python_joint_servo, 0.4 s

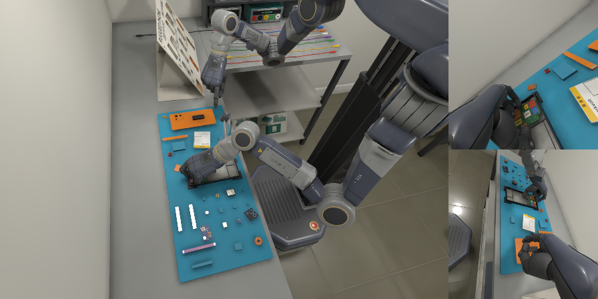R joints 72 33 -67 115 55 -103 -35, 374 -229 894, -11 -15 -98, 56 81 -19, 0, tips 33 78 94, 29 110 121, 5 40 64, -10 37 59, -22 38 55. L joints 30 25 -70 97 -5 -73 47, 505 58 815, 9 -2 -100, -100 -1 -9, 23, tips 16 -20 107, 17 -73 108, 7 -44 66, -10 -41 59, -22 -40 54. Torso joints 576. Base. Camera 553 447 1518, -18 -55 -82, -97 24 5
right.servo_j([1.260, 0.580, -1.171, 2.011, 0.957, -1.791, -0.609])
right.gripper.move(0.000)
right.move_thumb(0.033, 0.078, 0.094)
right.move_index(0.029, 0.110, 0.121)
right.move_middle(0.005, 0.040, 0.064)
right.move_ring(-0.010, 0.037, 0.059)
right.move_little(-0.022, 0.038, 0.055)
left.servo_j([0.516, 0.430, -1.226, 1.685, -0.092, -1.278, 0.817])
left.gripper.move(0.023)
left.move_thumb(0.016, -0.020, 0.107)
left.move_index(0.017, -0.073, 0.108)
left.move_middle(0.007, -0.044, 0.066)
left.move_ring(-0.010, -0.041, 0.059)
left.move_little(-0.022, -0.040, 0.054)
torso.move(0.576)
base.move(0.000, 0.000, 0.000)

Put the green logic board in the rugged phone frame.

right.move_thumb(0.033, 0.078, 0.095)
right.move_index(0.029, 0.109, 0.121)
right.move_little(-0.022, 0.037, 0.055)
left.servo_j([0.588, 0.395, -1.265, 1.693, -0.093, -1.206, 0.805])
left.gripper.move(0.019)
left.move_thumb(0.016, -0.023, 0.106)
left.move_index(0.017, -0.070, 0.107)
left.move_ring(-0.010, -0.041, 0.060)
left.move_little(-0.021, -0.041, 0.054)
